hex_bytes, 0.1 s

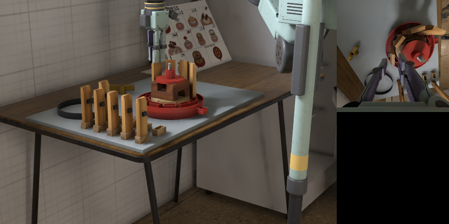R -46 376 1784, 0 100 -1, 58 -1 -82, 28. Camera 554, 0 30 95, 100 1 0

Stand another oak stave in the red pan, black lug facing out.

7178317B27F17FA7B3C46
